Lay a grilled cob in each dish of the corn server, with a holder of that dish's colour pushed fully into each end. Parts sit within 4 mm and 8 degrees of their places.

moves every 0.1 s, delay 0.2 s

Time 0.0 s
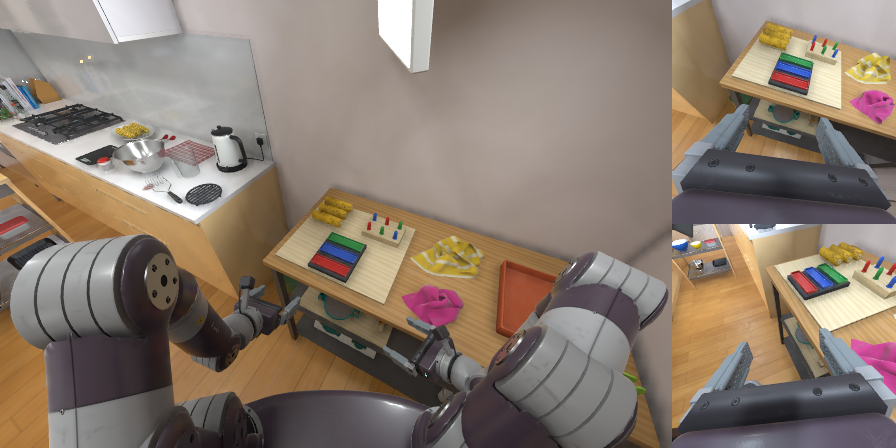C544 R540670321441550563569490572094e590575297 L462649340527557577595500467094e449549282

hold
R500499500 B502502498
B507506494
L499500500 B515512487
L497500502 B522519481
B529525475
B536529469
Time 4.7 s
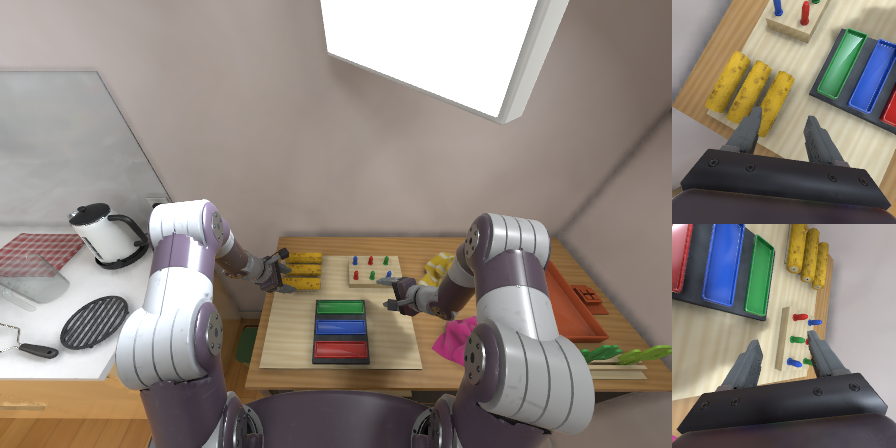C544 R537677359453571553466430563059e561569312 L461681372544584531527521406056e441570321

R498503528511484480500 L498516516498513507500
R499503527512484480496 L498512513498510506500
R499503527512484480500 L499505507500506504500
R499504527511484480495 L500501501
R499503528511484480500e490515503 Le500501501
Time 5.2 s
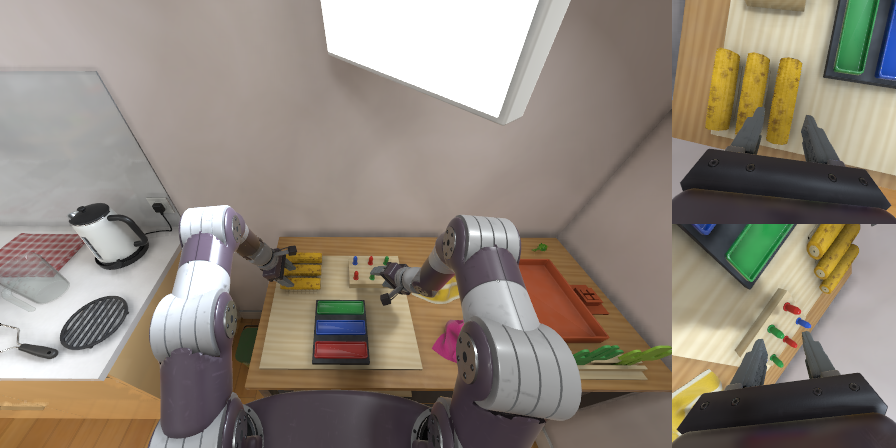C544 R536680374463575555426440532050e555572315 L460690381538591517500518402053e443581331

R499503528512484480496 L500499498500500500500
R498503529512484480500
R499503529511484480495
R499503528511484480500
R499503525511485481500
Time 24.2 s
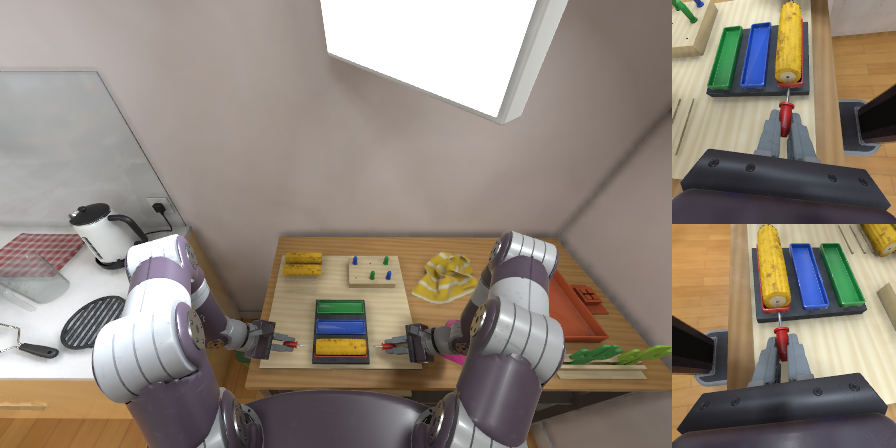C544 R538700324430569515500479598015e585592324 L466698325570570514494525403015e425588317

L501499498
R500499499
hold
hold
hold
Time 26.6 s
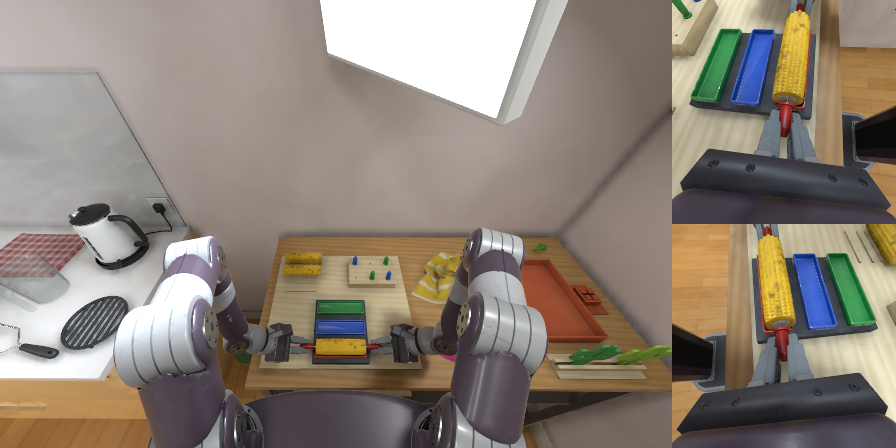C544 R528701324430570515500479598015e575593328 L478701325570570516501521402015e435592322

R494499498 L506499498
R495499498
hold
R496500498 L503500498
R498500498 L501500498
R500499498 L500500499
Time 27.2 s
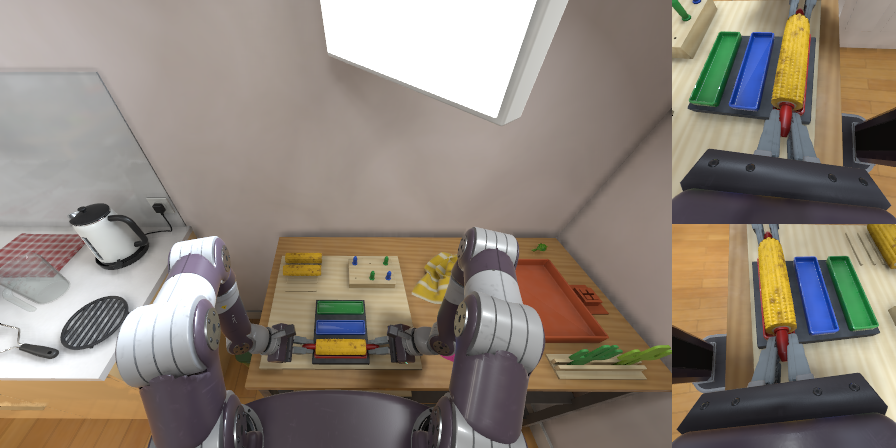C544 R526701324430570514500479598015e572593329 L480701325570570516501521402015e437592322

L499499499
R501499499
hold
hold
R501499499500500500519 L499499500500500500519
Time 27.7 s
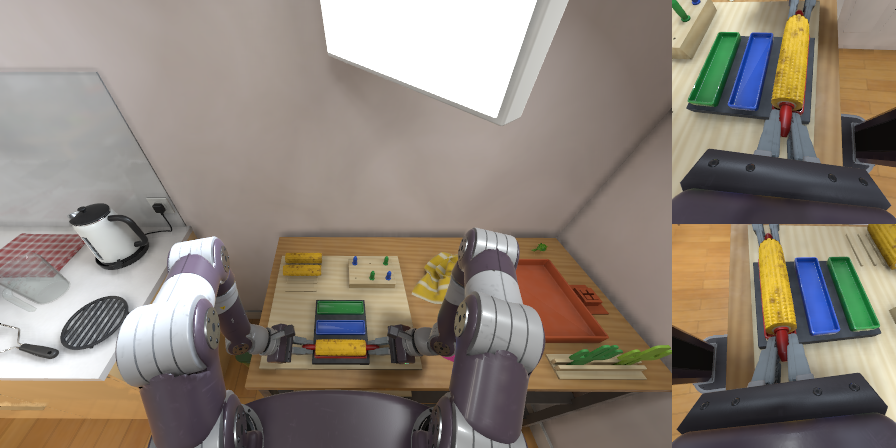C544 R526702323429569514499480598015e573594329 L480702325570569515501521402015e437593322

hold
L499499499
hold
R501498499501499499500 L499498499
R506490498504496496500 L495492499500500501500
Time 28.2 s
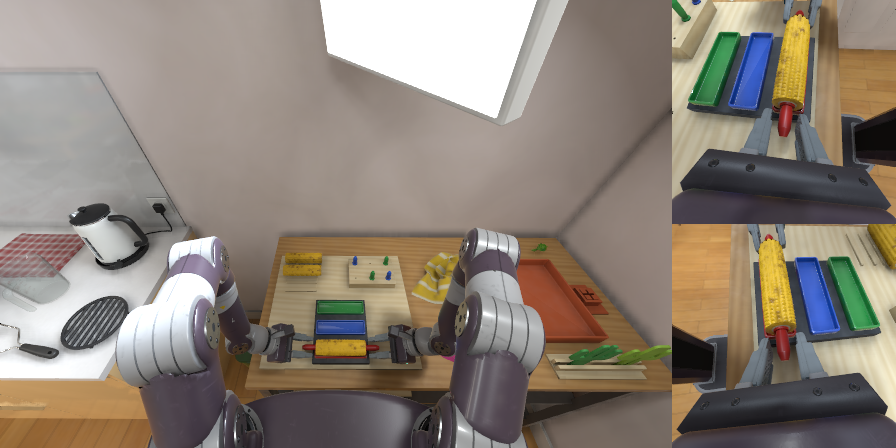C544 R527702323429569514499480598034e573594329 L480702325570569515500521402034e437593322

R511481498508493493500 L491484499500499502500
R514472499511489489500 L489478502501499504500
R515465503513486486500 L488476508501499505500
R512461509515485484500 L488476515500499505500
R508459515516484484500 L489478522500500505503
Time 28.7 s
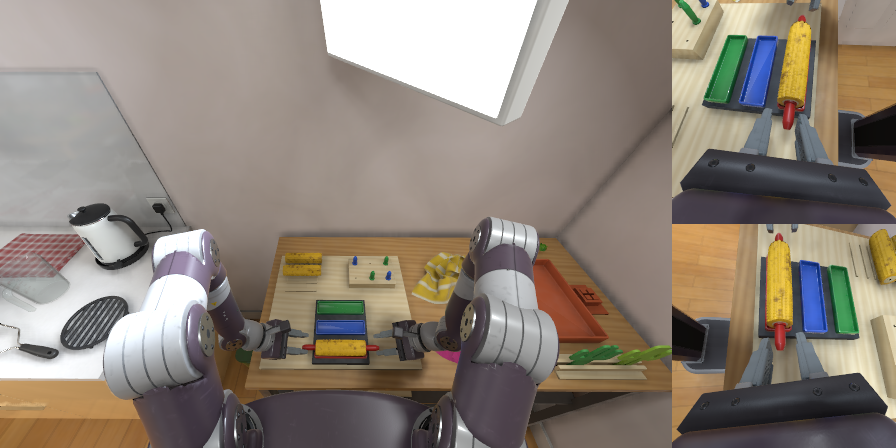C544 R532692323437576515484468593034e573583325 L476694326567572517501522402034e435585319

R506460520516483483500 L491484531500500506500
R507463523516483483500 L493490538500499506500
R508469527516483484500 L494497540500498506500
R510476531516484484500 L493500541501498506504
R511484536516484484500 L493503541501499506500
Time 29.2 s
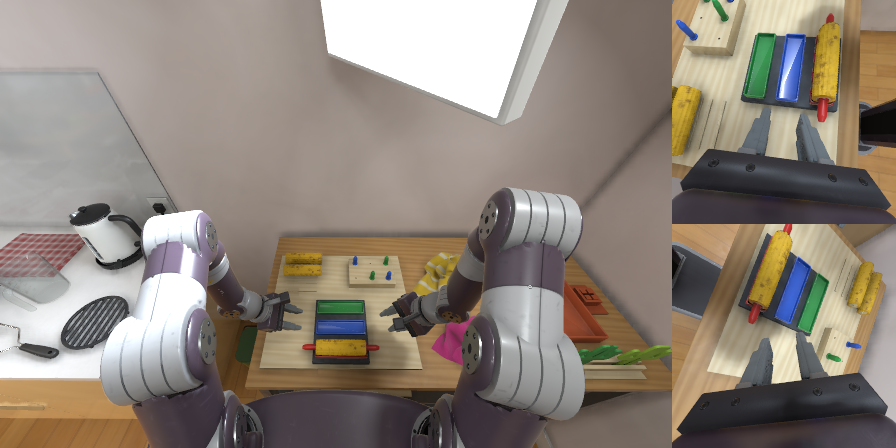C544 R537672334456587524446454570034e561555309 L471686342559579517500521402037e439573318

R511491540516484483500 L493504541501499506503
R511498544516484483500 L493505541501499506500
R512504544517484484500 L493505541501499506500
R512510542517485484500 L493505541501498506500
R511515540517485483500 L493505541502498506505
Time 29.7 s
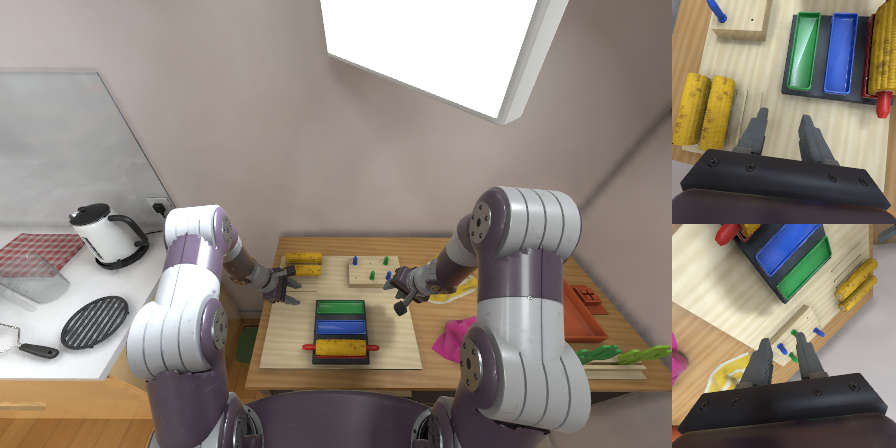C544 R542667355473588539416459535034e555551305 L467688364550585518499521402044e442575325

R510520537517484483500 L493505540502499506500
R510524534517485483500e499543503 L493505538501499505500e502510509
R509527532517485483500 L494505535501498505500
R508528527515486484500 L495505531501499505504
R507523520513489487500 L495503527501499504500
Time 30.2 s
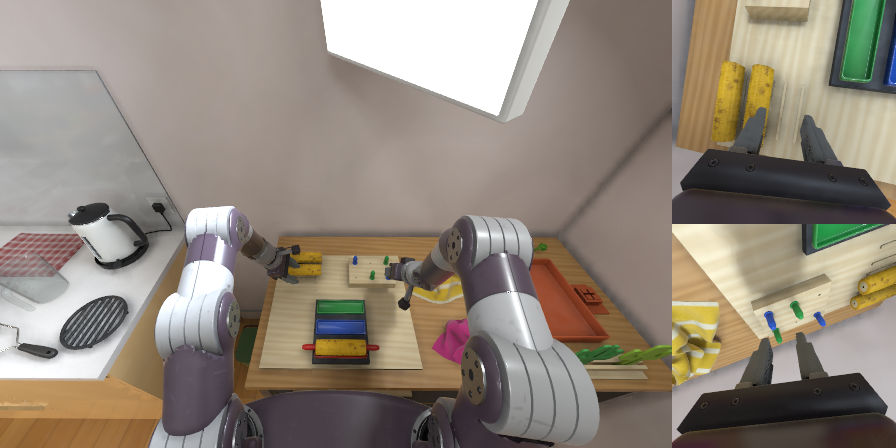C544 R547677376483579559402481498034e554567310 L463690386540589520500522403049e444581332

R505518513510493491500 L496503520501499503500
R503510506506496495500 L498501511
hold
hold
hold
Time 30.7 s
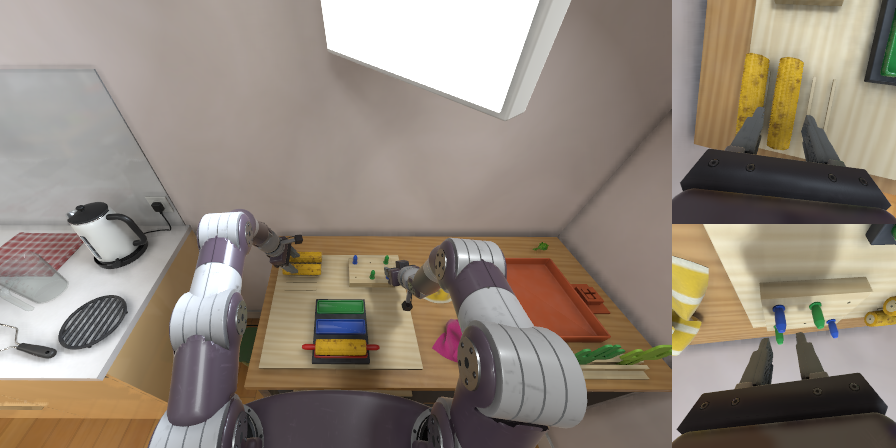C544 R549686385486571569402500480034e554583313 L461692397535591521499523403053e445589336

hold
hold
hold
R500511503 L504511501
R499522506 L509522503
R499524509 L511526505
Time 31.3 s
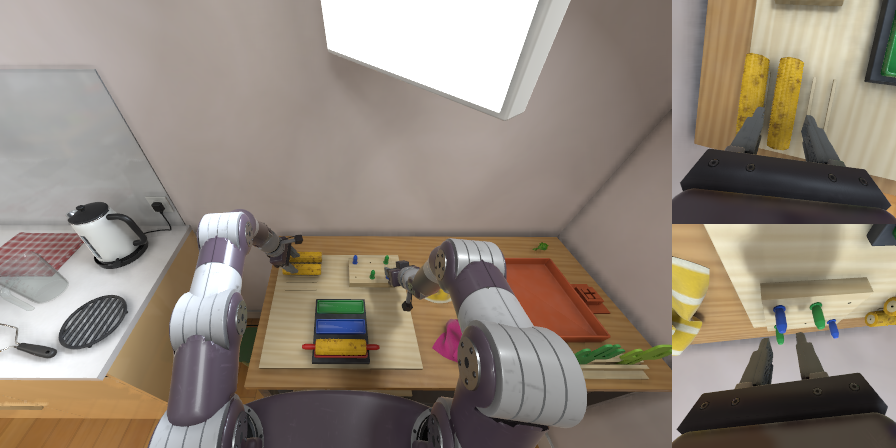C544 R550687385486571569402500480034e554583313 L461692397535591522500523403053e446589336

R498519509 L509523505
R498512506 L506516503
R499507503 L504508501
R499502501 L502503499
R499500499500500500466 L501500499500499500460
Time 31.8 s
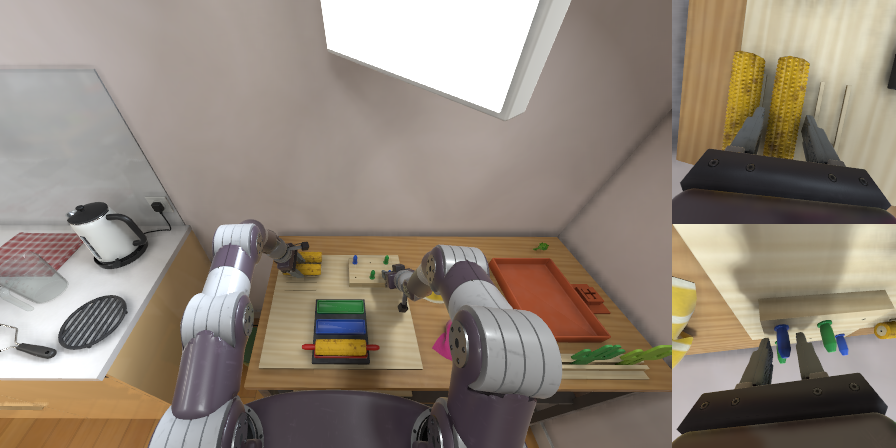C544 R549697389486571569402500480034e554593318 L465703399535591521500523403053e448600338

R500499500 L500499499500499500460
L500499499500500500460
R500499499 L500499499500500500490
R500497499 L500497499500500500490
R500485499 L500487498501500500490
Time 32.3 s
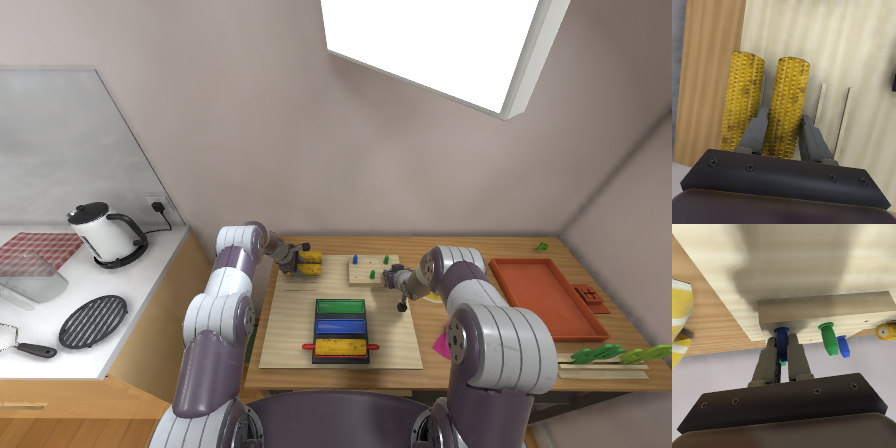C544 R549698390486571569402500480015e554594319 L466704400535591521500523403043e448601339

R500474497499501501500 L502475496
R499473490496505506500 L510470486500500500500
R498481483491510511500 L519471474
R498491477487513515500 L527479463
R497498474484515518500 L533489456
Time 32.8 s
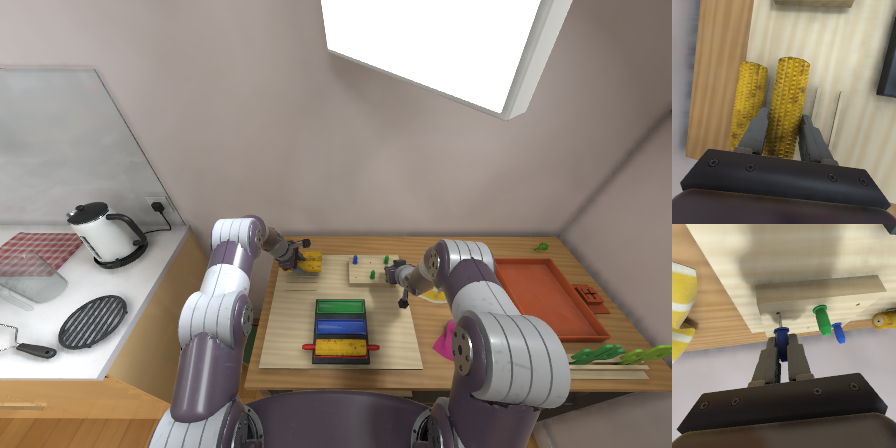C544 R549690388486572568401496483015e554586316 L468697397535591522500524403043e450593337

R497502473483516519500 L535494454
R497503472483516519500 L535494453
R496503472484516519500 L535494452
R496504472484516519500 L534494452
R496504474484515518500 L532494454
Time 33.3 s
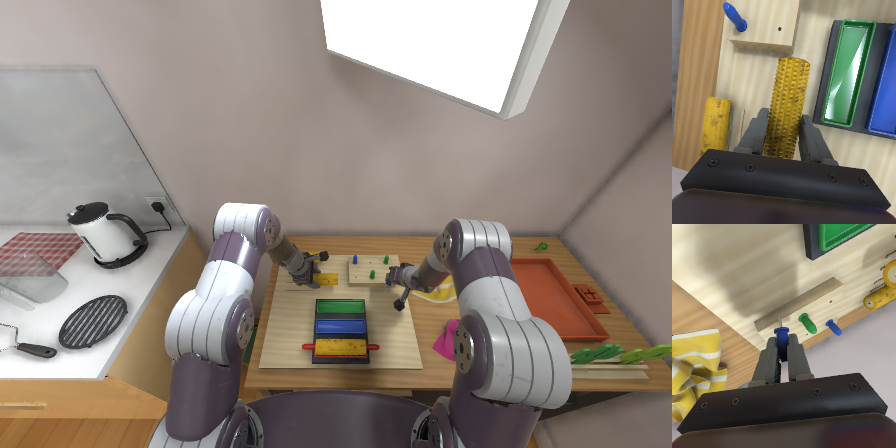C544 R547688375478583551407466516015e556576318 L484690376535591523501524403043e461577328

R496505476485514517500 L531495457
R496504481488511514500 L525496464
R497503486492508510500 L519497473
R498501492496504505500 L510498485
hold
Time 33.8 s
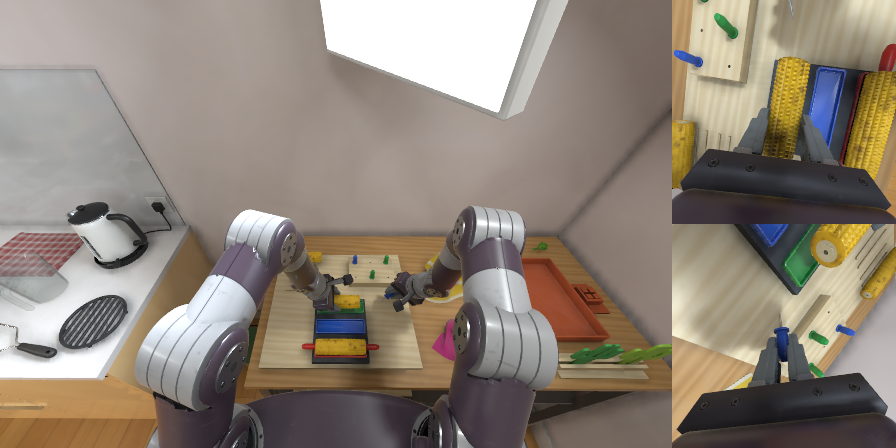C544 R545690364464586536430450550015e562574323 L501688354534591522500524403043e472571315

hold
L499498499500501500500
hold
hold
hold
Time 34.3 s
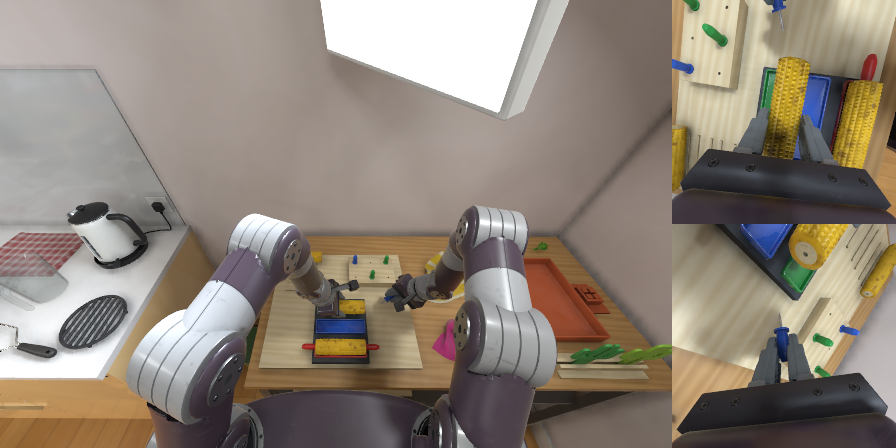C544 R545691362461586534434449554015e563574323 L504687351535591521500523403043e474571313

L499499499
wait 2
R499500495497503503500 L499503490
R498501490494506507500 L499507481
R497503484491509511500 L499511480500499500500
R496505480488512514500 L498513483
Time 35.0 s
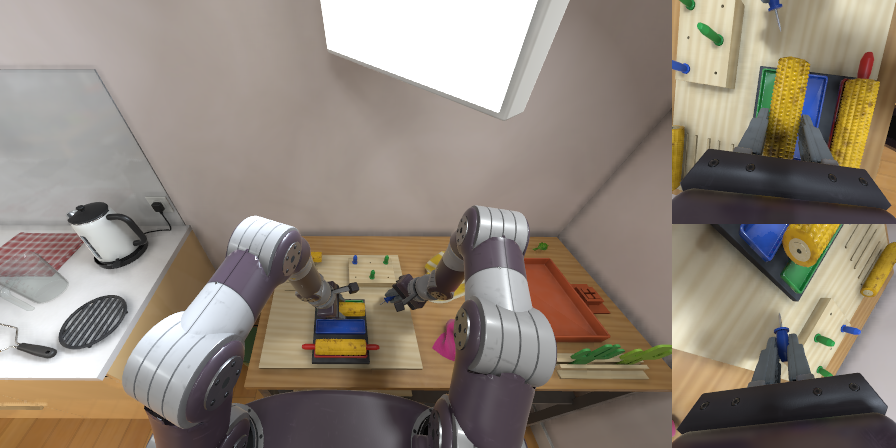C544 R545691360460585532437448558015e564574323 L504689348535591521499523403043e474571312

R496506479486514516500 L498514487
R495506479486514516500 L499513491
R495505479487514516500 L499511495
R496505479487513516500 L499508497
R496505480487513515500 L499504498
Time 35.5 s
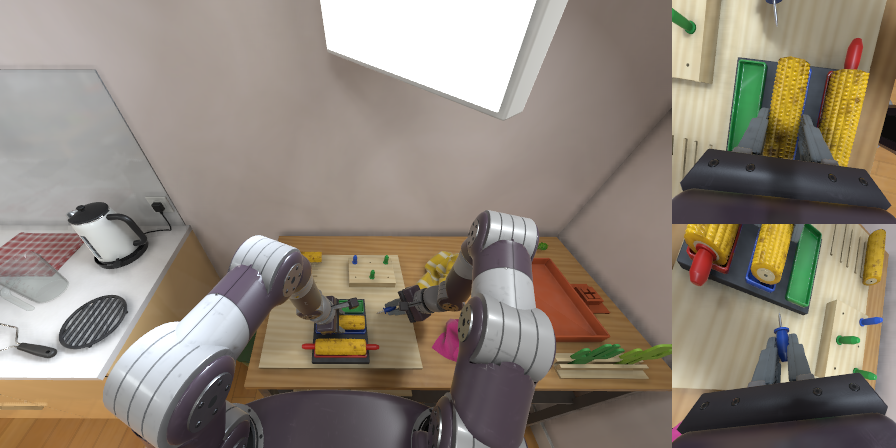C544 R543694351444579525467452581015e571579325 L504696342535591521500523403043e474578307

R496505482487512514500 L499501499501500500510
R496505485490510512500
R498503489493507509500
R498501493496504505500 L499500499
hold
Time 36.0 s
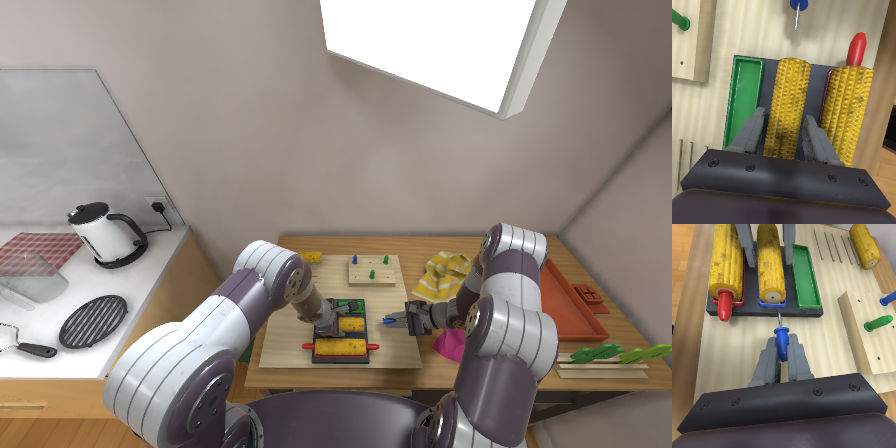C544 R541697342431568522497467594015e580587325 L504698342535591522500524403053e474580307

hold
hold
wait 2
L497490498503506502500
L494481497507512505500
L492473498511517508500
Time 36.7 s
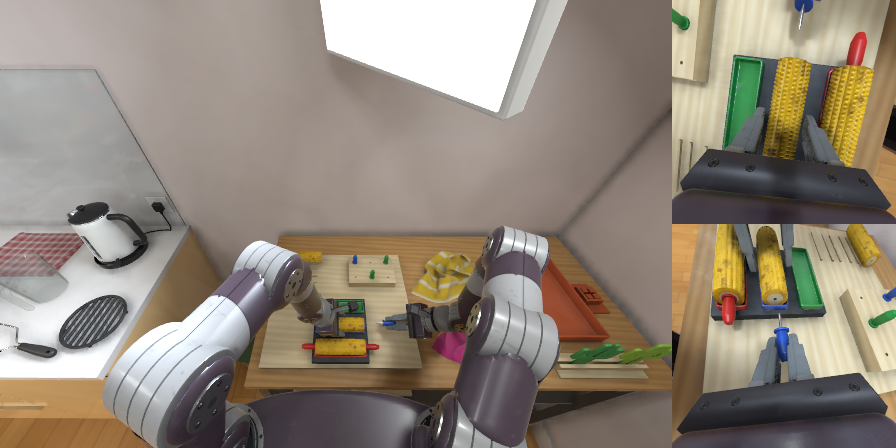C544 R541697341429567522500469595015e581589325 L504698342535591522500524403053e474580307

L493469501513521510500
L497467509513523510500
L501469517514524511500
L505477525515524511500
L507485529514524511496
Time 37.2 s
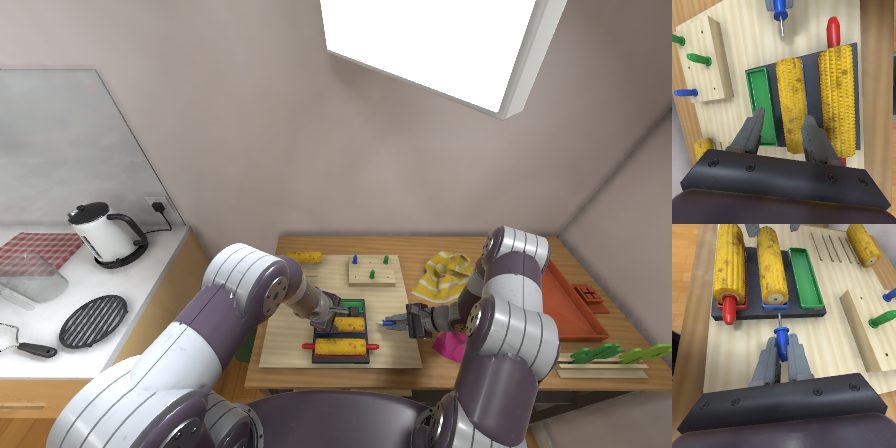C544 R541697341429567522500469595015e581589326 L501684343530591530466539415053e470570298

L507491532514524511500
L508496534515524511500
L508500535515523511500
L509501536515523510495
L509504536515523510500
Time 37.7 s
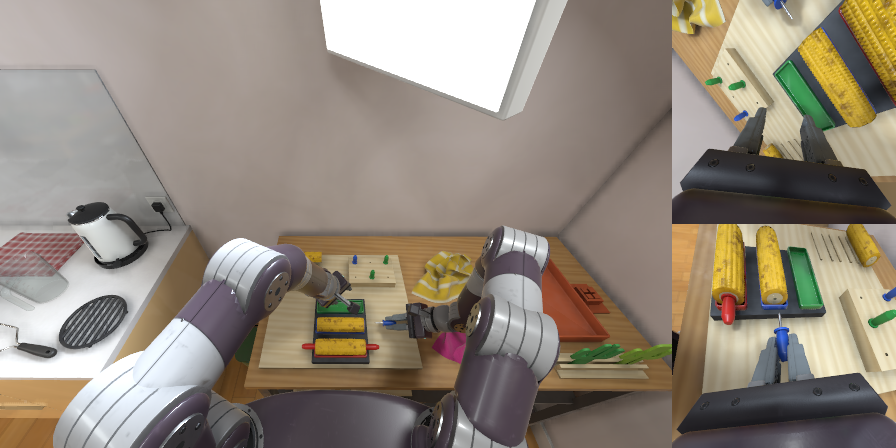C544 R541697341429567522500469595015e581589325 L504677359527587541425545452049e471570299

L509505536515524510497
L509505536516524511500
L509505536516524510497
L510505536515524510500
L510506536515523510500
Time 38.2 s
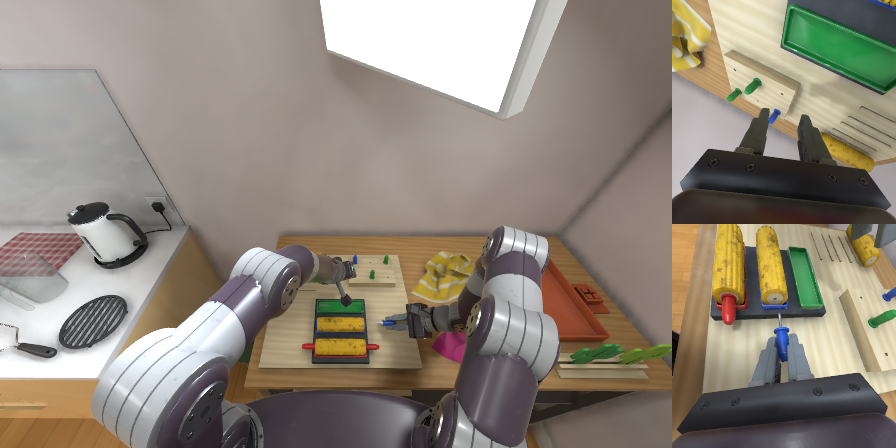C544 R541697341429567522500469595015e581589325 L510680379530581551406534501041e473583305

L510506535515523510500
L509505533514522509496
L507503527512518508500
L505502520510513506500
L503501511506507503500
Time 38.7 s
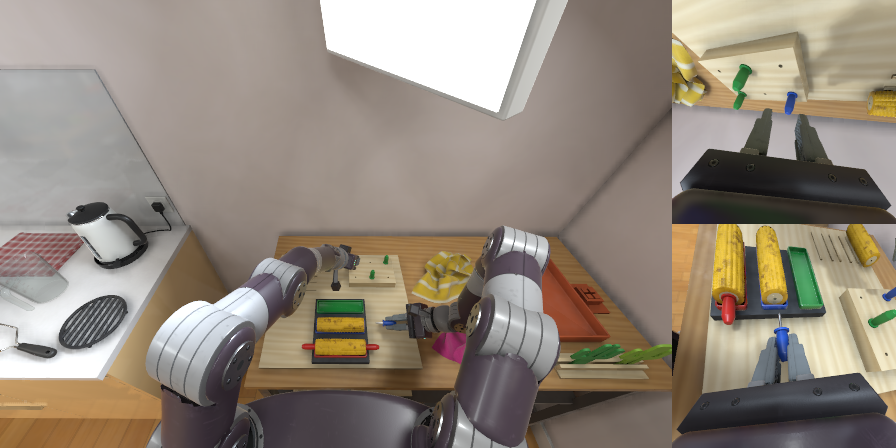C544 R541697341429567522500469595015e581589325 L515684398539574556413509548034e473600314

hold
L499498499
L499498498500500499500
hold
hold
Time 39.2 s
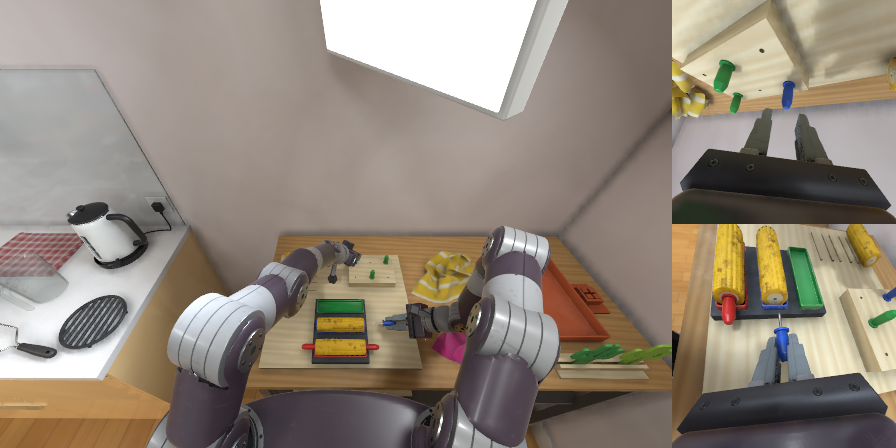C544 R541697341429567522500469595015e581589325 L517685404541571557419499559034e473606316

L501510503
L503521506
L504524507
L504519507
L503513505
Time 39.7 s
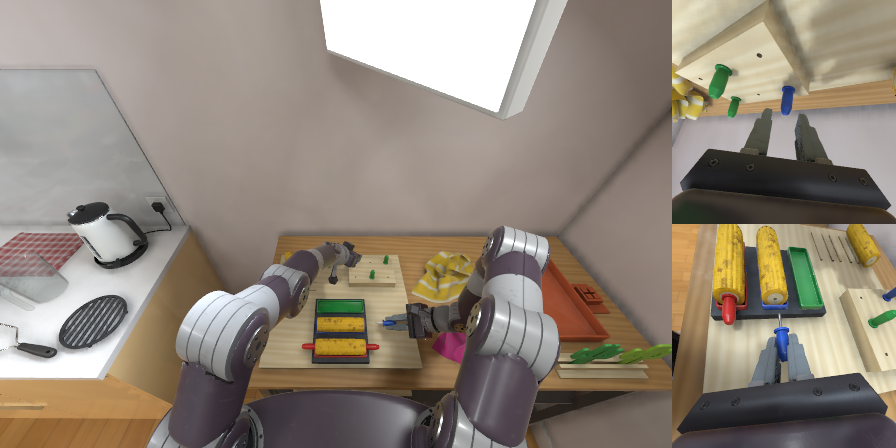C544 R541697341429567522500469595015e581589325 L518690406542571557419500559034e474610318

L502507502
L501502500
L499501499500500500466
L499499499
hold
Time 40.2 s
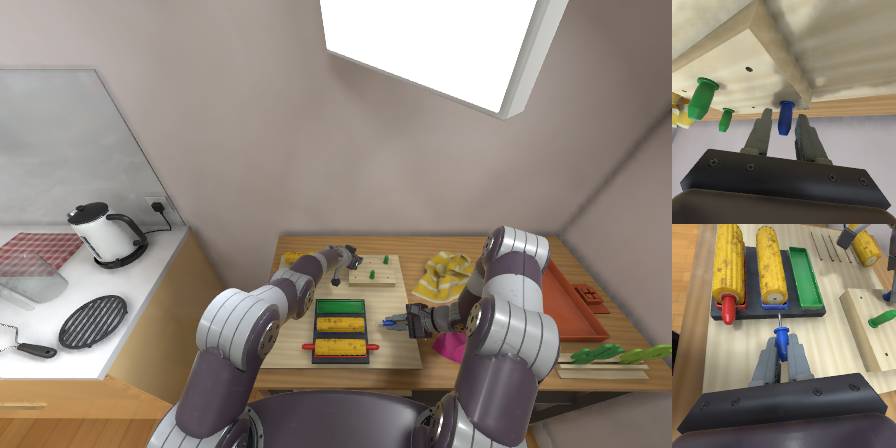C544 R541697340429567522500469595015e581589325 L520696408542571557419500559034e475617321

hold
L499496499
L499484499
L497473497500499499500
L489473488494494496500
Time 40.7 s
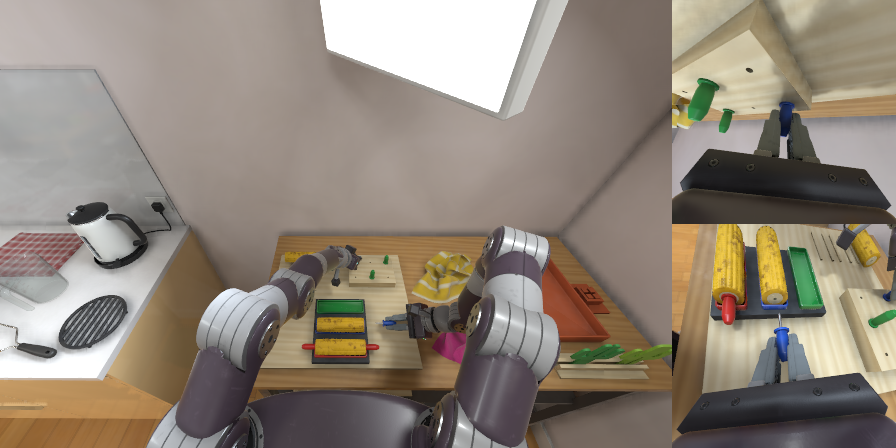C544 R541697341429567522500469595015e581589325 L520696408542571557419500559015e475617321

Re500500499 L481480479488489492500e491463495
R499499499e499500498 L474488471484485489500e487465493
L470495466482482487500
L468499464480481486500
L468500464480481486500
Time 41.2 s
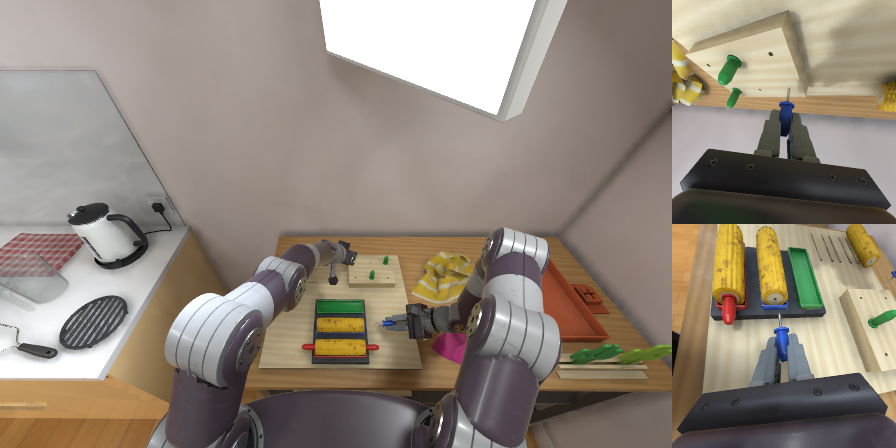C544 R541698341429567522500469595015e581590324 L513686401541574553412516546015e471602317

L469500464480481486500
L470500464480481487500
L470501463479482487500
L470502463479482486500
L470504464480481486500
